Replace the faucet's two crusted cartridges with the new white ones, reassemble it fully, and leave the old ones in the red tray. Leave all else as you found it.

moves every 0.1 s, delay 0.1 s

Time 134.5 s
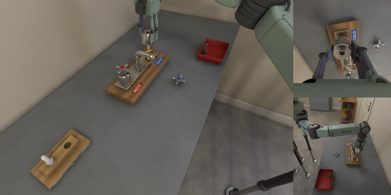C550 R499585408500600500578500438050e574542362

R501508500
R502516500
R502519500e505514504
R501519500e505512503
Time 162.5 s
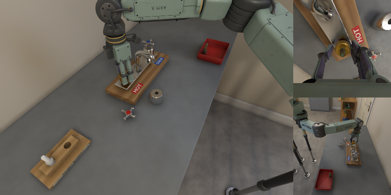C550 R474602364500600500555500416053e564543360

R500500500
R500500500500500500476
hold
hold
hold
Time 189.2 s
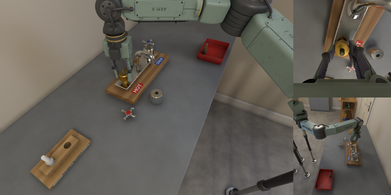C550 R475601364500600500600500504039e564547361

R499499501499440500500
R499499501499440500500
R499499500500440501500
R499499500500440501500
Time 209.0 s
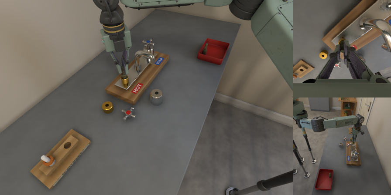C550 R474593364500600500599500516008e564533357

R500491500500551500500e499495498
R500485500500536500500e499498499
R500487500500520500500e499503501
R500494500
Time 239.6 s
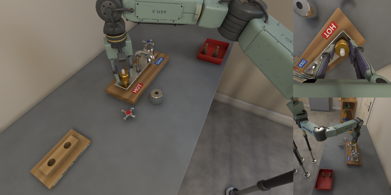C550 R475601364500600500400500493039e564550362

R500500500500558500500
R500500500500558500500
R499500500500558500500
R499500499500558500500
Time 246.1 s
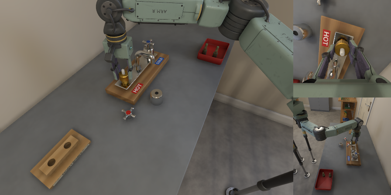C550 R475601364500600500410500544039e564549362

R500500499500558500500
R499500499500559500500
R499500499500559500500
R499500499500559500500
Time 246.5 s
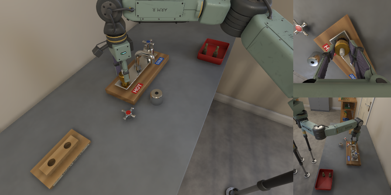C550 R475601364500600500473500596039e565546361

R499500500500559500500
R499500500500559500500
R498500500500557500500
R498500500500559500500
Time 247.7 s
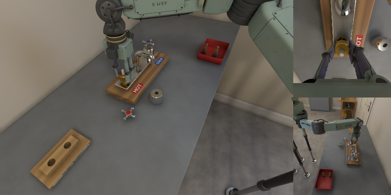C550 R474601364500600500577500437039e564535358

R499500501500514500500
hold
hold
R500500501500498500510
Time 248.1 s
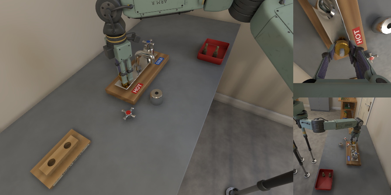C550 R474601364500600500562500421039e564534358

R500500501500494500507
R500500500500474500500
R500500500500454500500
R500500500500444500500
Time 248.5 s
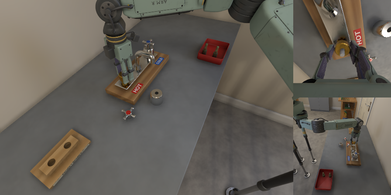C550 R474601364500600500580500440046e565536359

R499500500500442500500
R500500500500440500500
R500500499500441500500
R501500500500442500500
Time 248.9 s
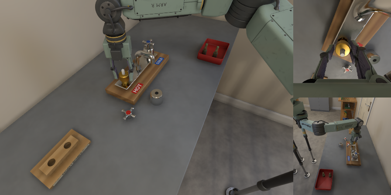C550 R474601364500600500598500519046e564540360

R500500500500441500500
R500500500500442500500
R500501499500441500500
R500500500500442500500
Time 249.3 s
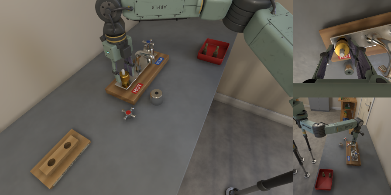C550 R474601364500600500550500587046e564544361

R501500500500442500500
R500500500500442500500
R500500500500441500500
R500500500500442500500
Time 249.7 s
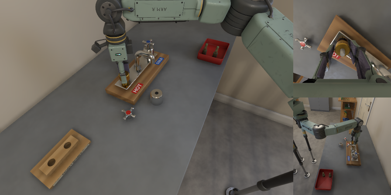C550 R474601364500600500468500595046e564547361

R500500500500441500500
R500500500500442500500
R500500500500442500500
R500500500500441500500
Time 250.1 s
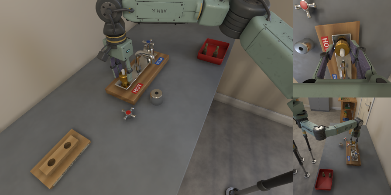C550 R474601364500600500408500538046e564549362

R500500501500441500500
R500501501500440500500
R500501500500442500500
R500500500500442500500
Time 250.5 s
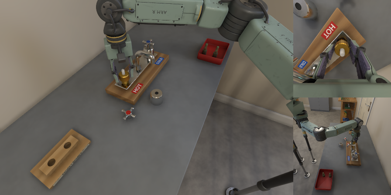C550 R474602364500600500411500455046e564551362

R500499500500446500500
R500500500500464499500
R500500500500487499500
R500500500500498500500
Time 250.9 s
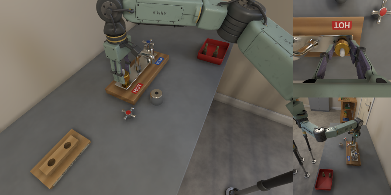C550 R475601364500600500454500411046e564552362

R500500500
R500500500500500500484
R500500500500501500500
R500500500500502500500
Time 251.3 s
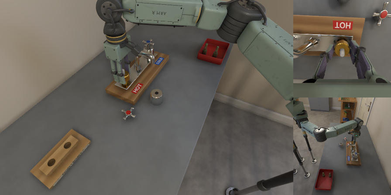C550 R474601364500600500454500411044e564552362

R500500500500504500500
R500500500500510500500
R500500500500528500500
R500500500500547500500
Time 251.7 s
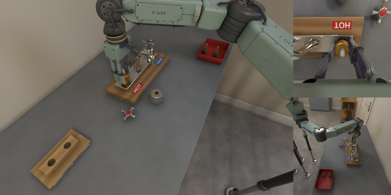C550 R474601364500600500444500417039e564552362

R500500500500556500500e501499500
R500500500500559500500
R500500500500558500500
R500500499500558500500
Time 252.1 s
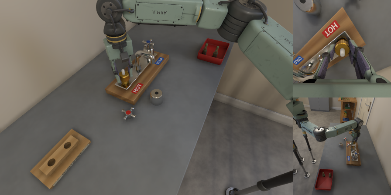C550 R475601364500600500401500483038e564550362

R500500499500557500500
R500500499500558500500
R500500500500558500500
R500500500500558500500
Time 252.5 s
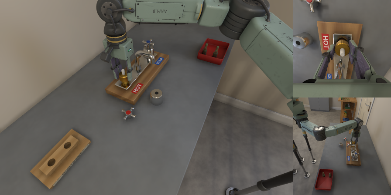C550 R475601364500600500422500562038e565548362

R499500500500558500500
R499500500500559500500
R499500500500558500500e499497499
R499500500500559500500
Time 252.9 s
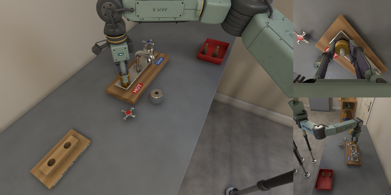C550 R475601364500600500494500600038e565546361

R499500500500558500500
R499500500500558500500
R499500500500559500500
R499500500500559500500
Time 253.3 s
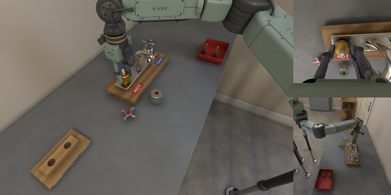C550 R475602364500600500570500571038e565543360

R499500500500559500500
R499500501500559500500
R499500501500559500500
R499500501500559500500
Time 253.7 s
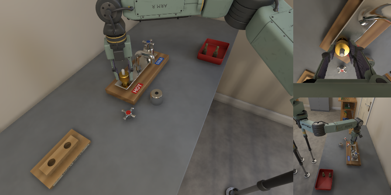C550 R474602364500600500600500495038e565539359

R500500501500559500500
R500500501500554500500
R500500501500534500500
R500500500500514500500
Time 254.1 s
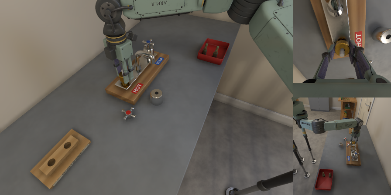C550 R474602364500600500566500425038e564535358

hold
hold
R500500500500499500510
R500500500500494500507
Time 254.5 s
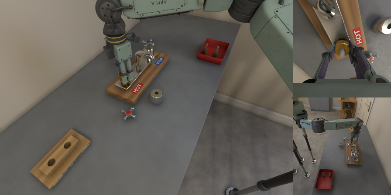C550 R474602364500600500562500422039e564535358

R500500500500475500500
R500500500500454500500
R500501500500443500500
R500500500500441500500
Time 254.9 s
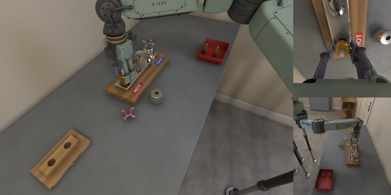C550 R474602364500600500590500456046e565538359

R500500500500441500500
R499500500500440500500
R500501500500442500500
R500500499500441500500
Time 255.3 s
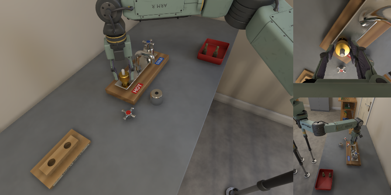C550 R474602364500600500592500540046e565542360

R501500500500442500500
R501500500500441500500
R500500500500440500500
R500500499500441500500
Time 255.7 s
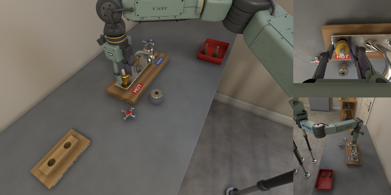C550 R474602364500600500531500595046e565545361

R500500500500442500500
R500500501500440500500
R500500500500440500500
R500500499500442500500
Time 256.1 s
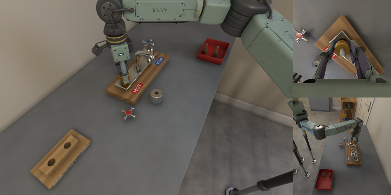C550 R474602364500600500449500586046e565548361

R500500500500441500500
R500500501500441500500
R500500500500441500500
R500500500500441500500
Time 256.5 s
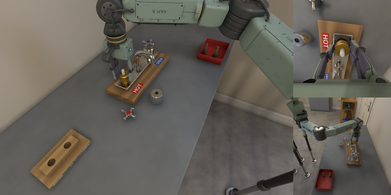C550 R474602364500600500402500517046e564550362

R500500500500442500500
R500500501500440500500
R500500500500440500500
R500500500500446500500
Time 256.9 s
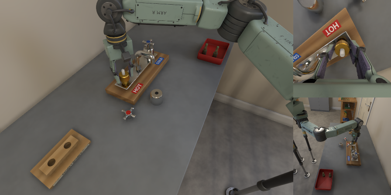C550 R475602364500600500422500437046e564552362

R500500500500465500500
R500501500500487500500
hold
R500500500
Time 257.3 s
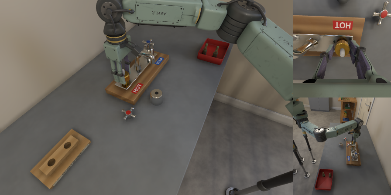C550 R475602364500600500454500411046e564552362

R500500500501500500484
hold
R500500501500502500500
R500500501500505500500
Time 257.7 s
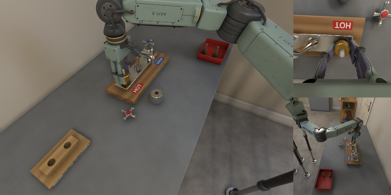C550 R475602364500600501454501411039e564552362

R500500500500510500500
R500500500500528500500
R500500500500547500500
R500500500500557500500e501499500
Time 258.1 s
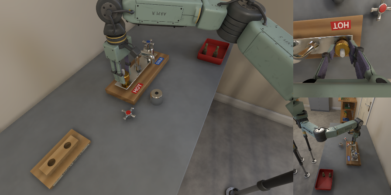C550 R475602364500600500430500429039e564551362

R500500500500557500500
R500500500500558500500
R500500500500558500500
R500500500500558500500
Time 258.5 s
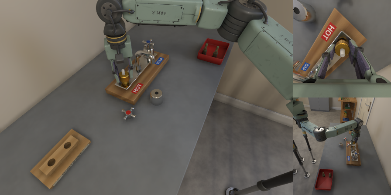C550 R475602364500600500400500503038e564550362

R500500500500559500500
R499500500501559500500
R499500500501558500500
R499500500500558500500
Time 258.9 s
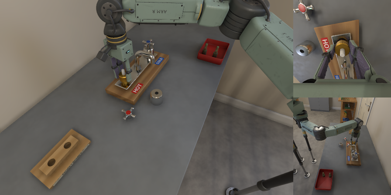C550 R475602364500600500436500577038e564548361

R499500500500558500500
R499500500500559500500e501496499
R499500500501559500500
R499500500501558500500
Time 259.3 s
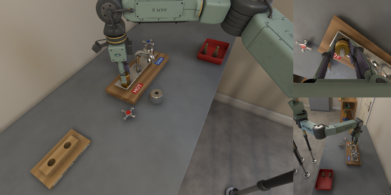C550 R475602364500600500516500599038e565546361

R499500500501558500500
R499500500501558500500
R499500500501558500500
R499500501501557500500
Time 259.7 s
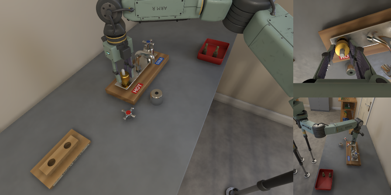C550 R474602364500600500584500554038e565542360

R499500501500558500500e499493498
R500500501500559500500
R500500500500558500500
R500500500500559500500
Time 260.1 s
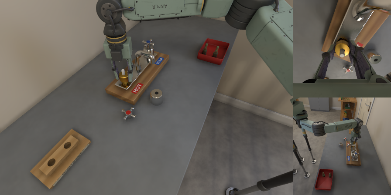C550 R474602364500600500596500474038e565539359

R500500500500555500500
R500500501500536500500
R499499500
hold
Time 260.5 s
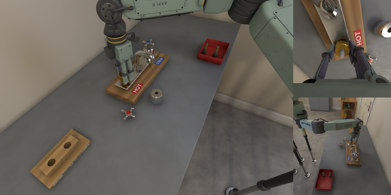C550 R475602364500600500563500423039e565536358

hold
R498499500500516500500
R498500500500528500500e499498499
R498500500500524501500
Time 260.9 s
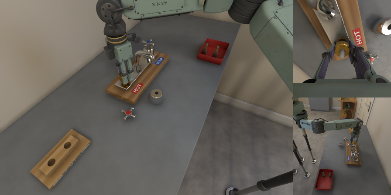C550 R475602364501600500553500415039e564535358

hold
hold
hold
R500500500500507500500
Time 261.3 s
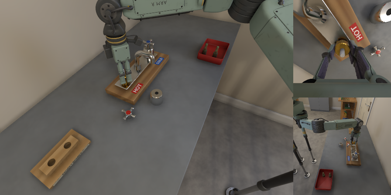C550 R474602364500600500541500409038e564535358

R500500500500513500500
R500499500500511500500
hold
hold
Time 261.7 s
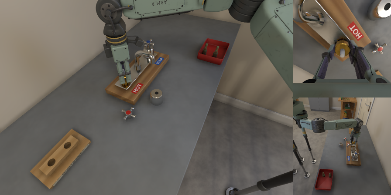C550 R474602364500600500531500405039e564534358

R500500500500502500528
hold
hold
hold
